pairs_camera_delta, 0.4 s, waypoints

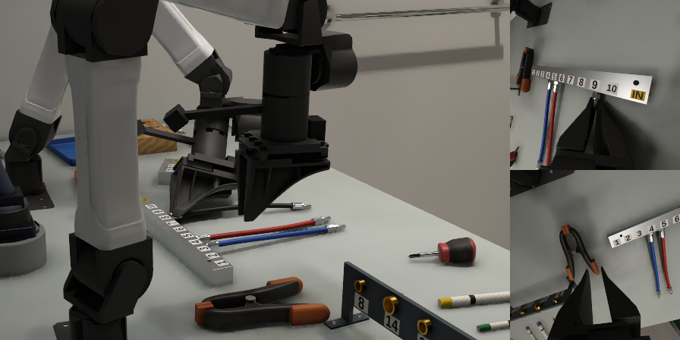R -10 48 1046, -4 96 29, -30 -29 91, 21. L -124 65 1320, -7 90 -44, -39 38 84, 11. Camera 1278, 2 -95 -30

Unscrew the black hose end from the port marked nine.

R: position x=+0 y=+0 z=+0 grip=+1 | L: position x=+1 y=+0 z=-2 rotation rx=+16.0 ry=-2.2 rz=+8.3 grip=-11
